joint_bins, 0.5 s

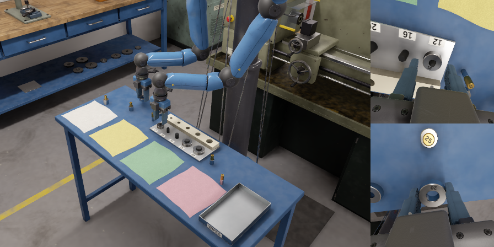R joints 31 -15 112 1 -95 -30, 335 -350 51, 0 0 -100, -1 -100 0, 43. L joints -47 18 77 -1 -93 47, 428 -128 63, 0 0 -100, 0 -100 0, 46. Torso joints 816. Base. Camera 1488 921 1141, -62 -52 -59, -66 75 3

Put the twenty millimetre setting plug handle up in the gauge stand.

91 126 156 129 101 164 90 154 102 182 129 101 102 126 128 128 128 128
